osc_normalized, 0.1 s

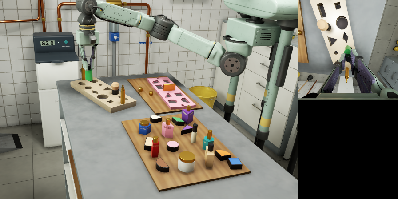R 847 -146 131, 0 1 -100, 99 13 0, 13. Base. Camera 1037 1103 545, -32 -85 -41, -94 33 5

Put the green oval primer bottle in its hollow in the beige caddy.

[0.037, -0.108, -0.031, 0.007, -0.001, 0.030, 0.89, 0.000, 0.000, 0.000]
